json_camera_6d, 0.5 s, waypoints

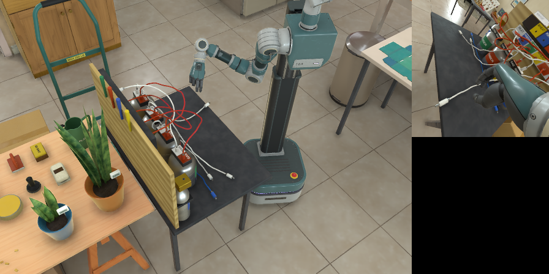R -35 -264 2131, -8 73 68, -11 67 -73, 22, tips 15 28 124, 23 65 126, 6 65 125, -10 40 66, -21 39 59. Base. Camera 2334, 1 -64 -77
{"arm": {"position": [-0.035, -0.264, 2.131], "rotation": [0.991, 0.132, -0.026, -0.109, 0.673, -0.731], "gripper": 0.022, "thumb": [0.015, 0.028, 0.124], "index": [0.023, 0.065, 0.126], "middle": [0.006, 0.065, 0.125], "ring": [-0.010, 0.040, 0.066], "little": [-0.021, 0.039, 0.059]}, "base": [0.000, 0.000, 0.000]}

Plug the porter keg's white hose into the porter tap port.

{"arm": {"position": [-0.003, -0.222, 2.220], "rotation": [0.889, -0.408, 0.208, 0.449, 0.681, -0.579], "gripper": 0.022, "thumb": [0.015, 0.028, 0.124], "index": [0.023, 0.065, 0.126], "middle": [0.007, 0.065, 0.126], "ring": [-0.010, 0.040, 0.065], "little": [-0.021, 0.039, 0.059]}, "base": [0.000, 0.000, 0.000]}
